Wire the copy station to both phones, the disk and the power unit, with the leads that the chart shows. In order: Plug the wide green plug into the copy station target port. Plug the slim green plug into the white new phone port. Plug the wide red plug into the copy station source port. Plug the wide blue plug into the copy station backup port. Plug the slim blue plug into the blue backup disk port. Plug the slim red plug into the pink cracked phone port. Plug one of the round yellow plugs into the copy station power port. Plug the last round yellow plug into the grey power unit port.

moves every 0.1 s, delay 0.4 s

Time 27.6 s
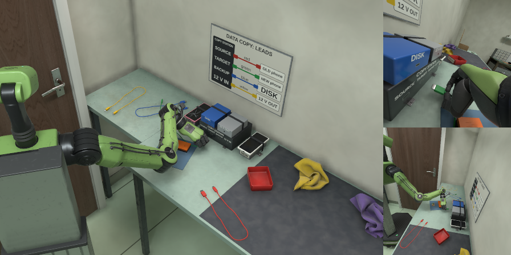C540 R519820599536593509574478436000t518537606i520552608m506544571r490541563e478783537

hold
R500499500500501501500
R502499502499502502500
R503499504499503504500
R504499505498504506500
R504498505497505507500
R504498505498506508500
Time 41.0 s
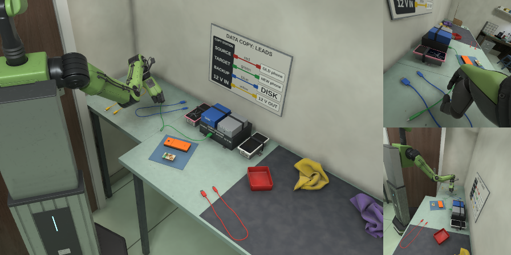C540 R463811663514598514554505416006t518532606i518563608m506543574r490540566e435756606

hold
R500500500500500500500
hold
R500500500
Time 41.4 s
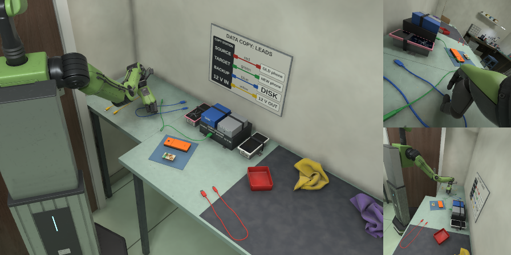C540 R457819657512599503545497411006t518532606i518563608m506543574r490540566e430757608

hold
hold
hold
R501501500
R502503500
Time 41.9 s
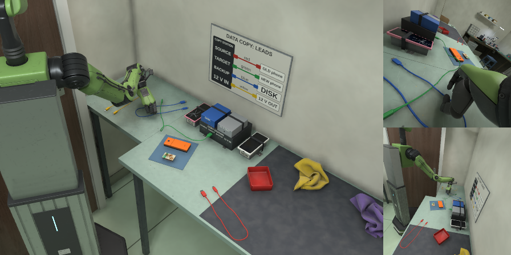C540 R457819657512599503545497411006t518532606i518563608m506543574r490540566e430757607

R503504500
R504504499
R504504499
R504504499
R503504499
R503505499500501500500
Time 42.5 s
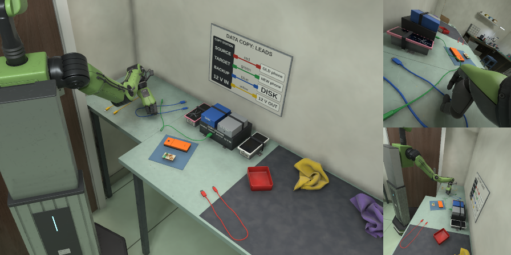C540 R458820657511599503545498411006t518532606i518563608m506543574r490540566e430757608

R503505499
R502505500
R500505500500500501500
R499506500500501501500
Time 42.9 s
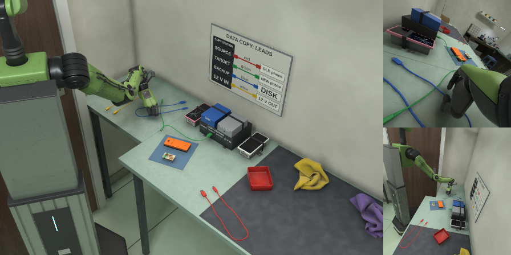C540 R459822656512599503545497411006t518532606i518563608m506543574r490540566e430756608

R499506500500501501500
R500506500
R500505500
R500500500t500500501
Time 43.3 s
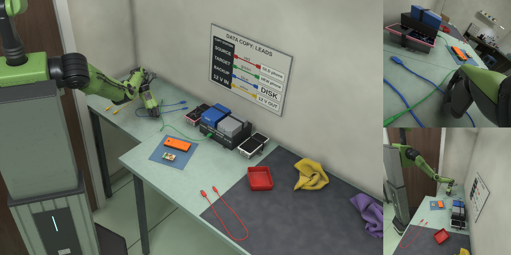C540 R460825656511599503544498410006t518532606i518563608m506543574r490540566e430755610

hold
hold
Rt500499501
hold
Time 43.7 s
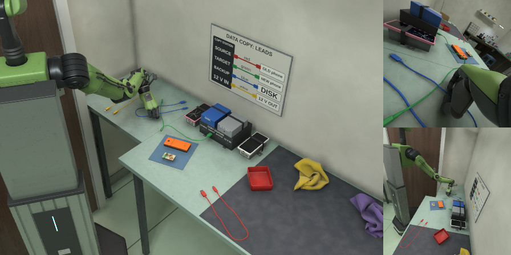C540 R460826656510599503543498410006t518532605i518563607m506543574r490540566e429755611

hold
Rt500503501i501497500
Rt500504500i501495500
Rt500504500
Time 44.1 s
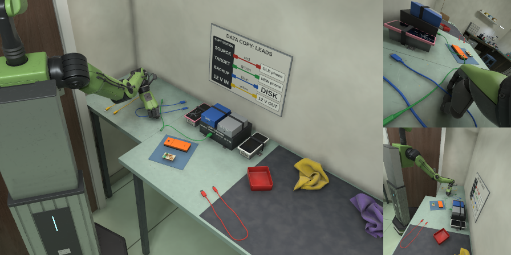C540 R460826656510599503544498410006t518532606i518563608m506543574r490540566e429755610

Rt500503500i500495500
Ri500495500
Rt500502500i500495500
Rt500502500i501495500
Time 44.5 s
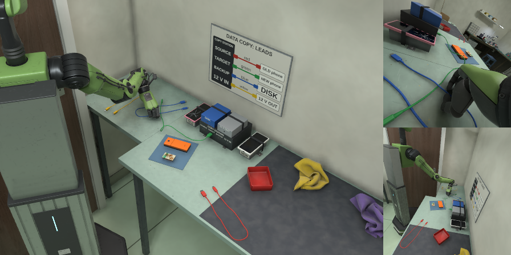C540 R460826657510599503544498410001t518535606i519558608m506543574r490540566e429755610

Rt500503500i501495499
Ri501495499
Rt500504500i501495499
Rt500504500
